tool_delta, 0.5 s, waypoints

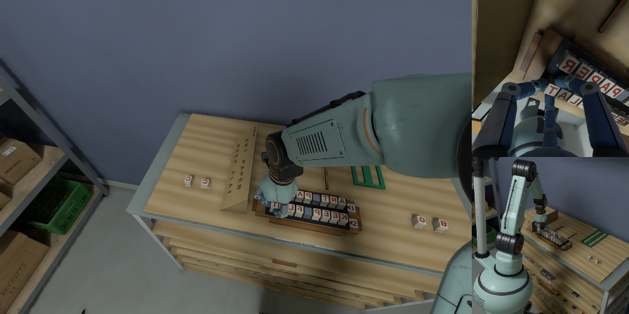R 108 573 283, 1 100 1, 98 -1 -20, 17, tips 0 -14 145, 16 8 146, -17 8 146. Base. Camera 1489, 0 78 62, 100 0 0

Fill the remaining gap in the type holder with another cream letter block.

R500500500500500500508t500495500i504502500m497502500 B500500500
